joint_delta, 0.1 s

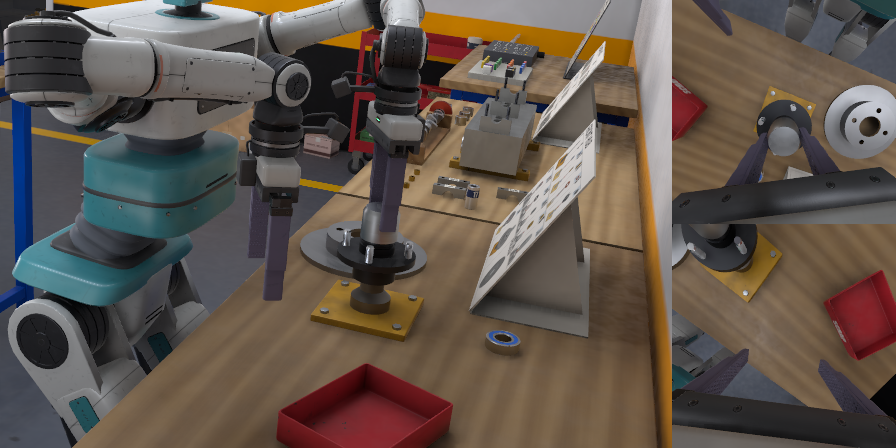R joints 133 63 -124 131 -73 83 29, 334 -260 137, 0 0 -100, 53 -85 0, 128. L joints 114 5 -103 84 -65 82 -74, 434 -35 165, 0 0 -100, -52 85 0, 57. Torso joints 307. Base. Camera 733 -1310 625, -26 90 -35, 94 31 10

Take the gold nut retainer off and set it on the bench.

R492449520478525488538460 L527502527475525544485486 B500500500
